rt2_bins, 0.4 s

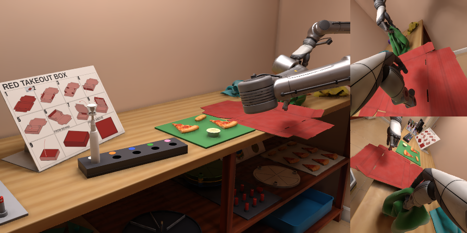R 635 -271 1053, -1 -2 -100, 26 97 -2, 0, tips 19 47 121, 18 62 127, 7 48 68, -11 46 60. L 503 55 969, 6 -11 -99, -43 89 -13, 32, tips 14 -18 123, 16 -84 125, 7 -47 80, -11 -43 72. Base. Camera -225 1346 1360, 71 -64 -30, -67 -74 0

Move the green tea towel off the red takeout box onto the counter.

0 103 128 77 128 128 134 255 128 128 128 128 128 128 128 128 128 128 128 128 129 201 120 95 113 129 179 128 129 129 128 130 127 128 128 128 129 129 128 128 128 128
